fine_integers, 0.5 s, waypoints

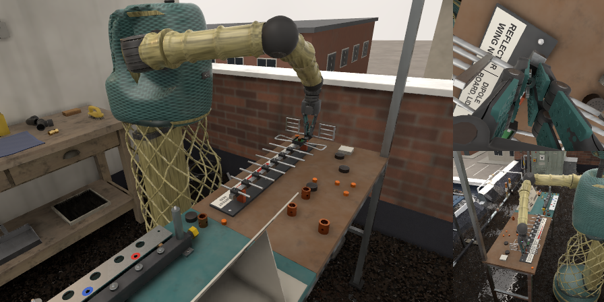R 602 255 100, 0 0 -100, 100 5 0, 10. Base. Camera 888 -1019 616, -46 77 -44, 87 49 -5
60217,25503,9970,21627,22776,-27,1039,0,0,0

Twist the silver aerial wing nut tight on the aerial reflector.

60136,25524,10069,29885,9589,-6,0,2,0,0
